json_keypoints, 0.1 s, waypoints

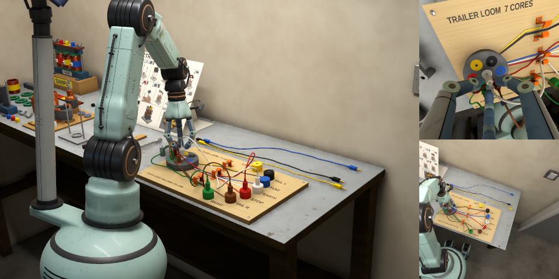R 345 73 86, -14 -14 -98, -75 -63 19, 22, tips 0 -19 147, 17 10 147, -16 9 146. Base. Camera -943 -977 782, 75 54 -38, 57 -82 -5
{"arm": {"points": [361.5, 89.2, 203.6, 360.8, 86.3, 81.8, 328.9, 59.4, 90.0], "thumb": [0.0, -19.4, 146.8], "index": [17.2, 10.4, 146.5], "middle": [-15.8, 9.2, 145.7]}, "base": [0.0, 0.0, 0.000]}

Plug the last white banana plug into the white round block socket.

{"arm": {"points": [351.9, 79.9, 206.6, 360.4, 85.3, 85.0, 326.1, 56.5, 89.6], "thumb": [0.0, -19.7, 146.8], "index": [17.5, 10.4, 146.8], "middle": [-18.5, 12.1, 146.7]}, "base": [-0.2, -0.4, 0.000]}
